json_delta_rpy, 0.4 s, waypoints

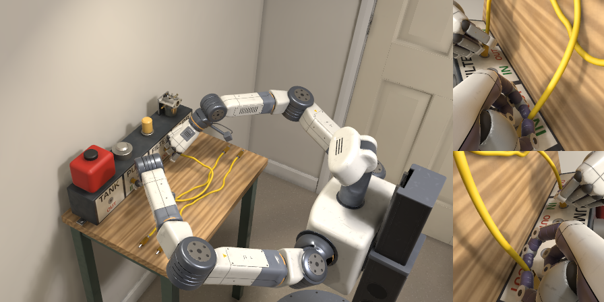R 656 50 43, 59 -2 -80, -7 99 -8, 0, tips 19 38 106, 24 54 108, 7 45 63, -10 43 56, -22 42 51. L 643 234 45, 58 19 -79, -7 98 19, 0, tips 17 -40 106, 19 -54 108, 6 -45 63, -10 -43 56, -22 -42 51. Camera -158 1052 1173, 39 -65 -65, -83 -55 5

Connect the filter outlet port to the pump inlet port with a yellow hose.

{"right": {"position": {"x": -1.9, "y": 0.2, "z": 7.0}, "rotation": {"roll": 0.0, "pitch": 0.0, "yaw": 0.1}, "grip": 0.13, "thumb": {"thumb_x": -1.1, "thumb_y": -9.9, "thumb_z": 1.9}, "index": {"index_x": -6.8, "index_y": 12.3, "index_z": 0.1}, "middle": {"middle_x": 0.0, "middle_y": -1.1, "middle_z": 10.8}, "ring": {"ring_x": 0.0, "ring_y": -2.1, "ring_z": 6.2}, "little": {"little_x": 0.8, "little_y": -2.1, "little_z": 6.8}}, "left": {"position": {"x": -1.5, "y": 0.2, "z": 6.5}, "grip": 0.13, "thumb": {"thumb_x": 0.9, "thumb_y": 12.9, "thumb_z": 1.5}, "index": {"index_x": -1.0, "index_y": -11.7, "index_z": -0.5}, "middle": {"middle_x": 0.0, "middle_y": 1.0, "middle_z": 9.6}, "ring": {"ring_x": 0.1, "ring_y": 1.9, "ring_z": 6.6}, "little": {"little_x": 1.0, "little_y": 2.1, "little_z": 5.6}}}
